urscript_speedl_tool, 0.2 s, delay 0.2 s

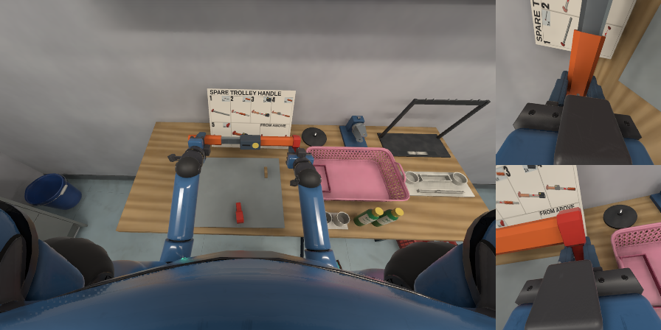R 201 671 477, -1 47 88, 100 3 0, 22. L -190 625 495, 0 47 88, -2 88 -47, 38. Base. Head 1 59. Camera 847, 0 86 51, 100 0 0

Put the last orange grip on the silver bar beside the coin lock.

speedl(in_tool([0.000, 0.000, 0.000, 0.00, 0.00, 0.00]), a=5) # right
rq_move(255) # right
speedl(in_tool([0.121, 0.000, 0.001, 0.00, 0.00, 0.00]), a=5) # left
rq_move(255) # left
set_base([0.000, 0.000, 0.00])
set_head([0.00, 0.00])
